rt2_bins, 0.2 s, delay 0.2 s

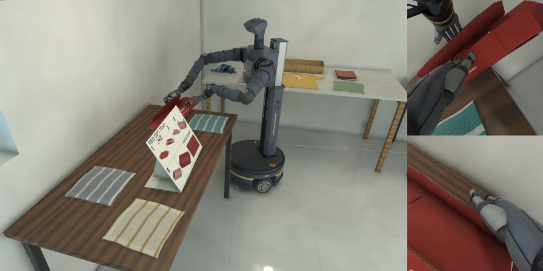R 719 -2 820, 19 18 -97, 92 -39 11, 0, tips 64 96 80, 23 81 105, 5 84 112, -13 79 106, -32 68 91. L 537 94 809, 8 -5 -100, -83 54 -9, 29, tips 56 -104 74, 26 -141 100, 5 -155 100, -18 -144 97, -40 -121 88. Base. Camera 919 1997 1703, -19 -85 -50, -97 22 -1

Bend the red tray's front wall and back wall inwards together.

0 124 131 125 129 127 128 255 128 128 128 128 128 128 128 128 128 128 128 128 128 128 128 129 127 127 131 128 129 176 128 128 128 128 128 128 128 129 129 128 128 128 128 128 128 128 128 128
